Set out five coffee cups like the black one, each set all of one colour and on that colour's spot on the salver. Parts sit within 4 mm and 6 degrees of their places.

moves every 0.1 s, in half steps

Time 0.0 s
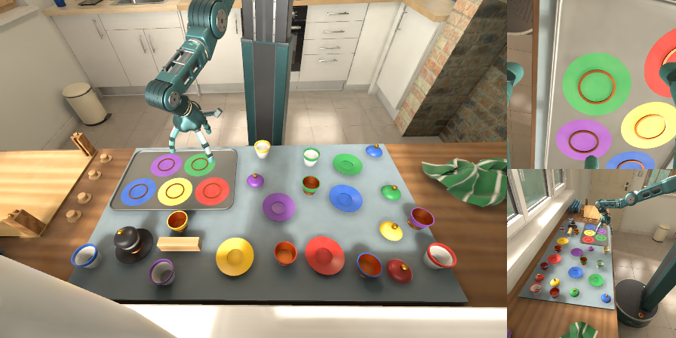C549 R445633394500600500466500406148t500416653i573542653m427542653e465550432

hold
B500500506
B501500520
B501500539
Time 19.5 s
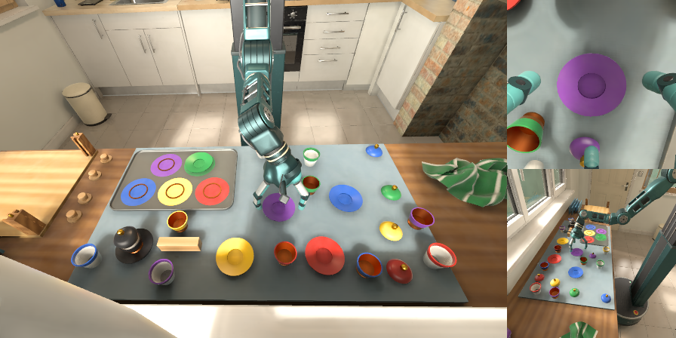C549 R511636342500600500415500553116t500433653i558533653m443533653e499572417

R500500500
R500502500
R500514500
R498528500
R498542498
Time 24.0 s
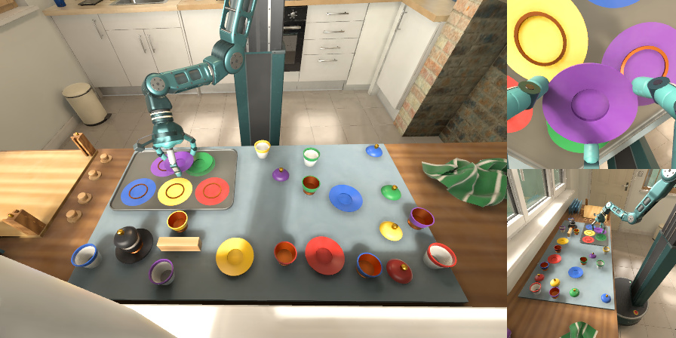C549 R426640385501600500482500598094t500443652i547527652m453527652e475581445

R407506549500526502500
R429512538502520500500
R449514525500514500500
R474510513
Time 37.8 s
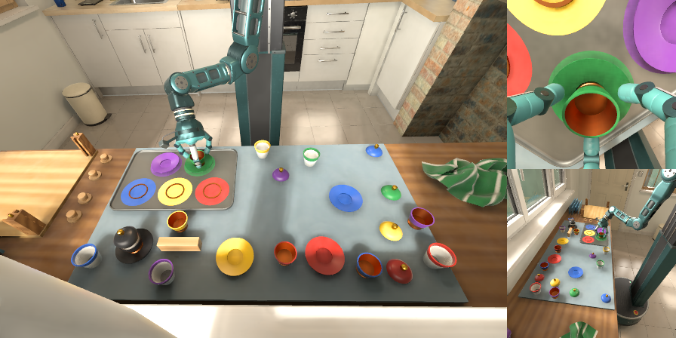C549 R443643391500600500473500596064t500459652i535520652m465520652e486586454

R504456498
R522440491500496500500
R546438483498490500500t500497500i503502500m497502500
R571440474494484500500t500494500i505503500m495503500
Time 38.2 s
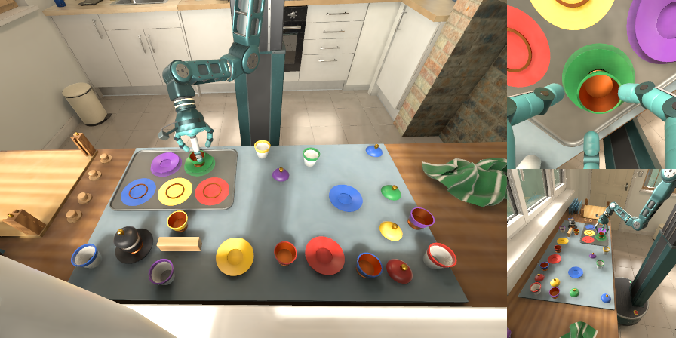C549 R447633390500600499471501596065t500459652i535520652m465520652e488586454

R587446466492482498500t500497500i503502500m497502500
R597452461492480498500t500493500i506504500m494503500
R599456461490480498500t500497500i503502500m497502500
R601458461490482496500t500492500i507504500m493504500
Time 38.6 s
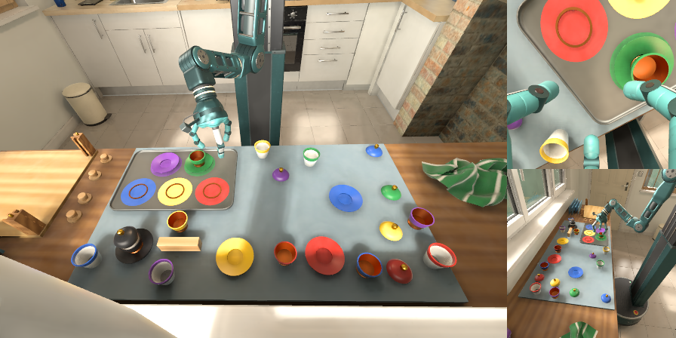C549 R464623383500600494459505591076t500453652i540523652m460523652e493587455

R601460461488484494500t500498500i502501500m498501500
R601460461488484494500t500493500i506504500m494504500
R601462461488484494500t500498500i502501500m498501500
R601462459486486494500t500493500i507504500m493504500
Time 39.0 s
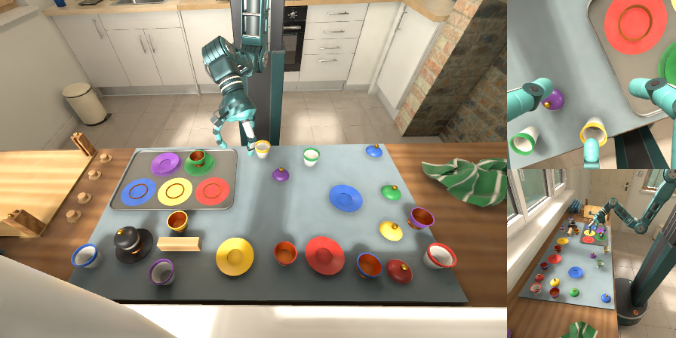C549 R485615376504599486449514585088t500447652i545526652m455526652e496587455

R601460459486488492500t500498500i502501500m498501500
R601460461488490490500t500493500i506504500m494504500
R599460461488492490500t500490500i509505500m491505500
R599462461488492490500t500485500i514508500m486508500
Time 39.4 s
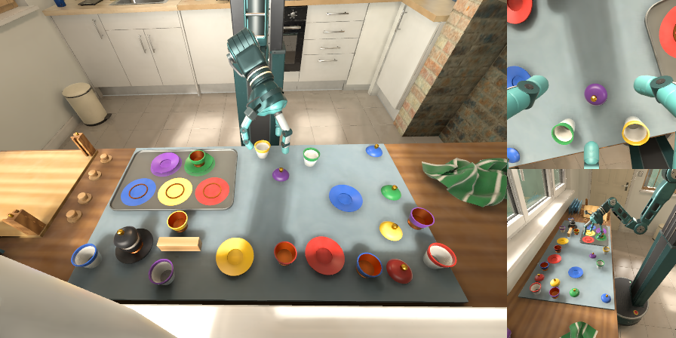C549 R509606366511597477443525578103t500440652i551530652m449530652e498586451

R601462459488494490500t500486500i513507500m487507500
R601462461490494488500t500490500
R601460461490496488500
R599460461490496488500t500499500
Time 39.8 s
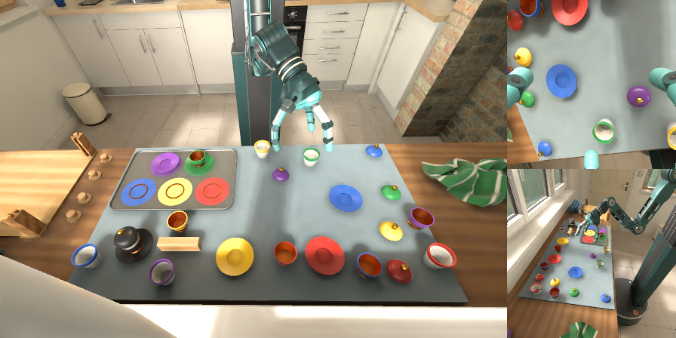C549 R530598358519594470442535574131t500425652i564537652m436537653e503585444

R599462461490496490500
R599462459492496490500
R601462459494496490500
R599464461494496492500
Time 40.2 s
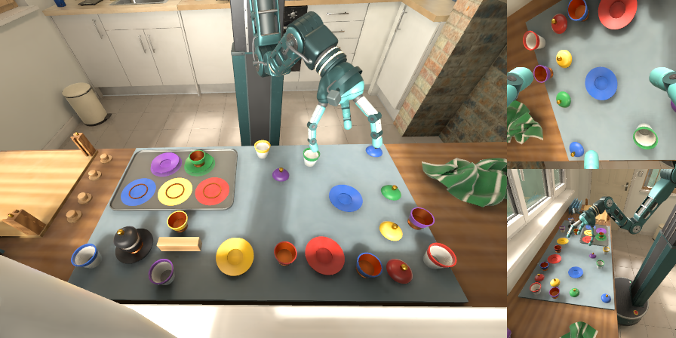C549 R551590350526591466443542570131t500426652i564537652m436537653e510581435

R591470466494496492500
R573482472496496494500
R553492479
R528498489498498498500
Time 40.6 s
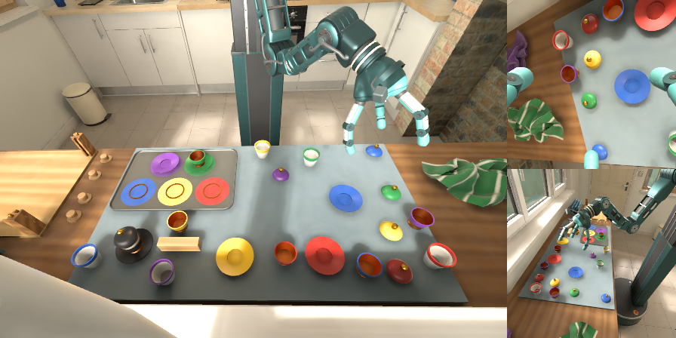C549 R567586344530589465443546568131t500426652i564537652m436537653e517577428

R508498496
hold
hold
hold
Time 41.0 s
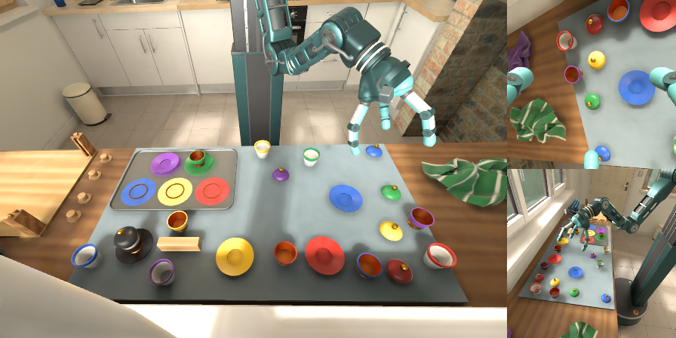C549 R568585344530588464443547567131t500426652i564537652m436537653e517577428

hold
R500506500
R500516500e500516500
R500528502e500530498
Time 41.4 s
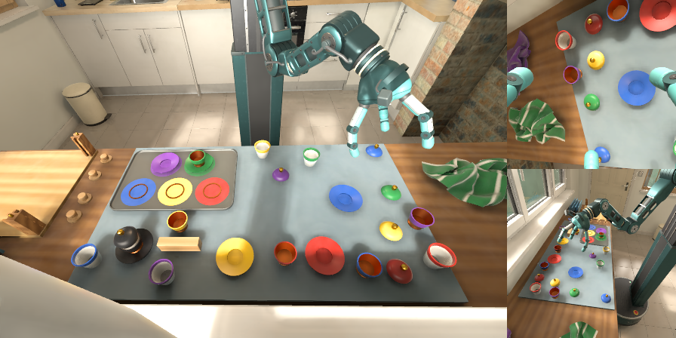C549 R568588344530588464442547567131t500426652i564537652m436537653e517578428

R500540502e500542498
R500548500e500544500
R500556500e498546504
R500550500e498544502
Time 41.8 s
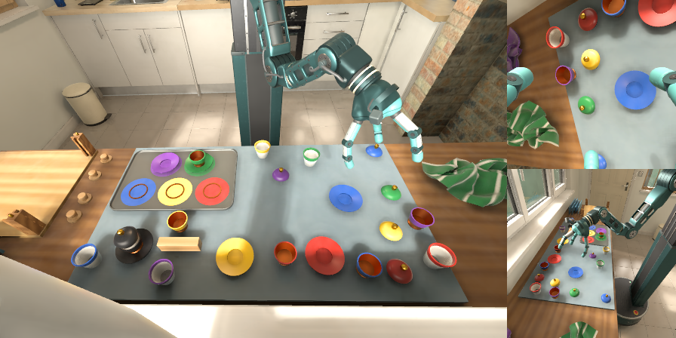C549 R568598344530588464442547567131t500426652i564537652m436537653e517587429

R500542500e500542500
R500540500e500542498
R500542500e500542498
R500542500e500542498
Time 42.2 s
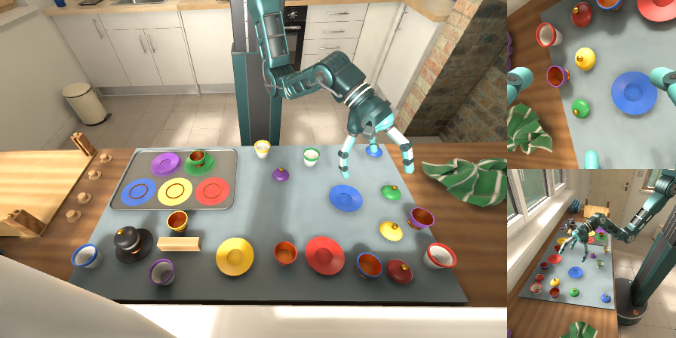C549 R568607344530588464442547567131t500426652i564537652m436537653e517596429

R500542500e500542498
R500544500e500544500
R500544500e500544500
R500544500e500544500
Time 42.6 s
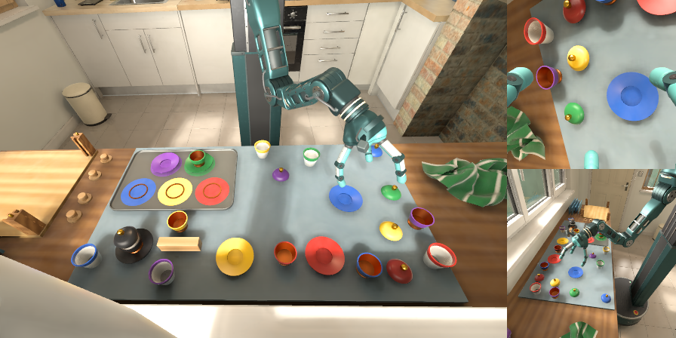C549 R568615344530588464443547567131t500426652i564537652m436537653e517605429

R500542500e500544498
R500544500e500544498
R500542500e500544498
R500544500e500544498
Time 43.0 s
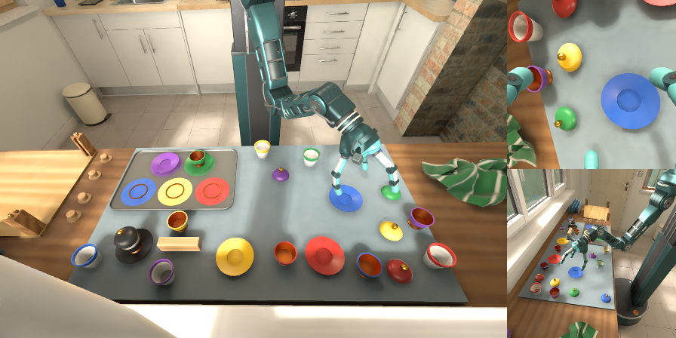C549 R568625344530588464442547567131t500426652i564537652m436537653e517614429

R500544500e500544500
R500540500e500542498
R500532500e502540496
R500520500e502528494
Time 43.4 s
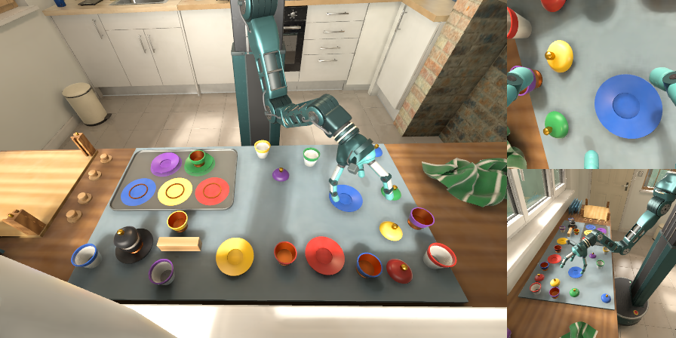C549 R568633344530588464443547567131t500426652i564537652m436537653e517623428

hold
hold
R500502500
R498516500
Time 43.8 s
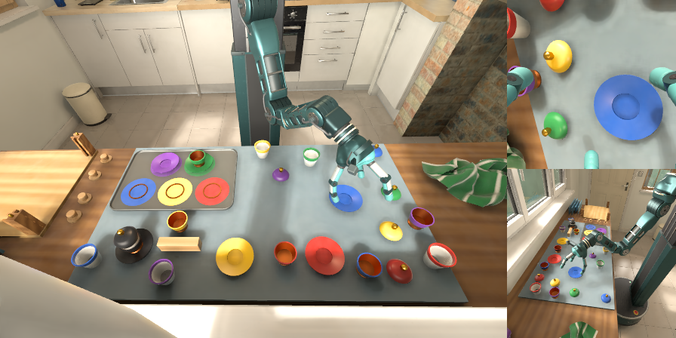C549 R568633344530588464443547567131t500426652i564537652m436537653e517624428

R498530502
R498544502
R498548500
R498544500
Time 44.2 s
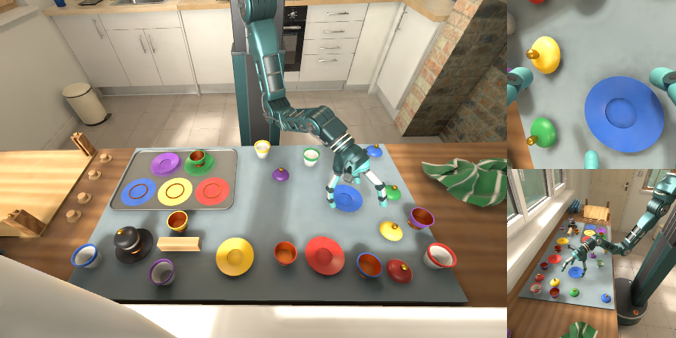C549 R568641344530588464442547567131t500426652i564537652m436537653e516626431

R500536500t500503500i498499500m502499500
R500522500t500505501i495497501m505497501
R500514500t500502500i498499500m502499500
Rt500503501i496498501m503498501
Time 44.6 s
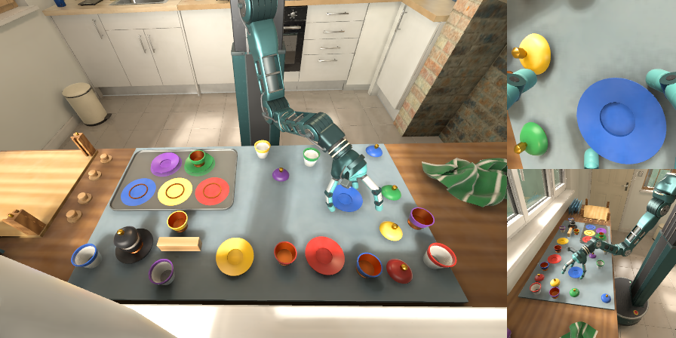C549 R568646344530588464442547567124t500429653i561535653m439535653e515627433

Rt500499500i501501500m499501500
hold
Rt500503499i498499499m502499499
hold
Rt500504500
Ri497498501m502499501
Rt500506501i493496501m507496501
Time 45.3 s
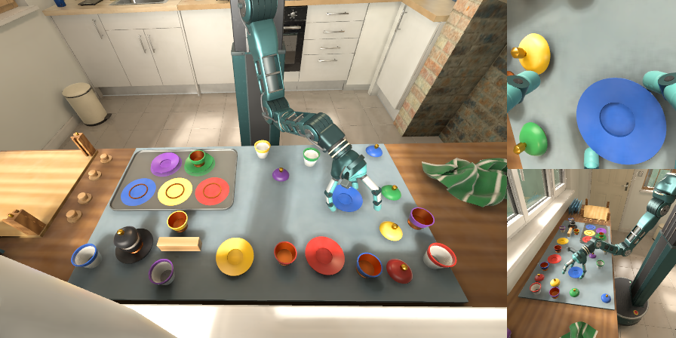C549 R568646344530588464442547567117t500433653i557533653m442534653e515627433

Rt500498500i499499500m501499500
Rt500501500i495497500m505497500
R500502500t500504500i491495500m509495500
Rt500508501i488493501m512493501
R500502500
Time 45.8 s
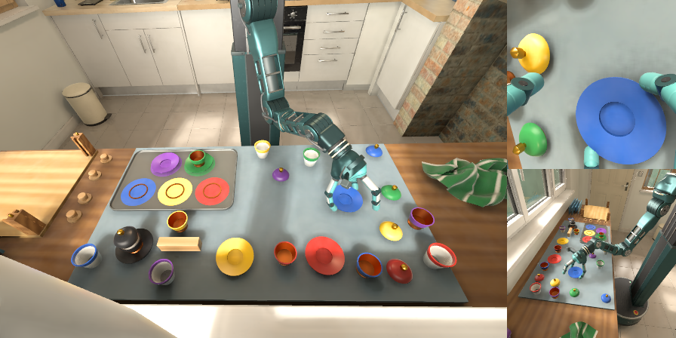C549 R568646344530588464443547567111t500437653i555532653m444532653e515627433

R500502500
Rt500501500
hold
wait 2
R494486500
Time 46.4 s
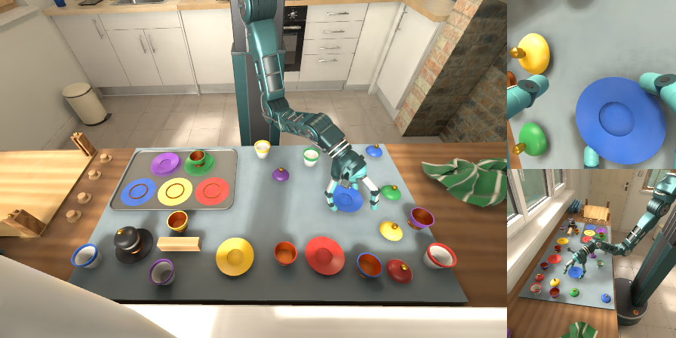C549 R568646344530588464442547567107t500442654i555531653m445532653e515627433

R486470502500504500500
R460460503500508498500
R430466506500514500500
R404478509500518500500
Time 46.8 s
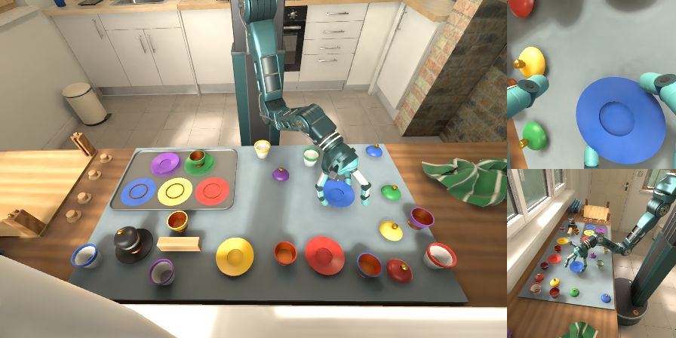C549 R560640345529588463446547570107t500442654i555532653m445532653e513628433

R394486511500520500500
R388494511500524500500
R390496511500524500500
R388498511502526500500
